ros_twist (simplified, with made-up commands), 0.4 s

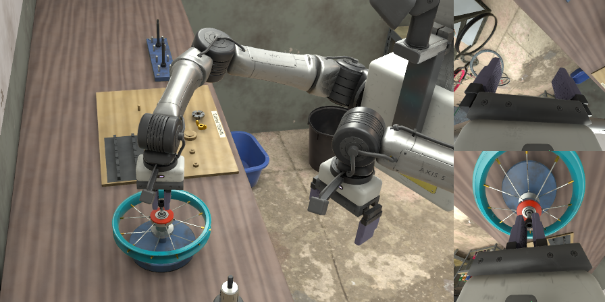R 631 -225 997, 1 0 -100, 78 -62 1, 14. L 500 136 1140, 0 0 -100, 0 -100 0, 94. Base. Camera 1157 561 1830, -54 -60 -60, -77 64 5

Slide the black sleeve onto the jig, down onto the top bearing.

right_twist: {linear: {x: 0.000, y: 0.000, z: -0.014}, angular: {x: 0.00, y: 0.00, z: 0.00}}
right_gripper: {position: 0.000}
left_twist: {linear: {x: 0.000, y: 0.000, z: 0.000}, angular: {x: 0.00, y: 0.00, z: 0.00}}
left_gripper: {position: 0.094}
cmd_vel: {linear: {x: 0.000, y: 0.000}, angular: {z: 0.000}}
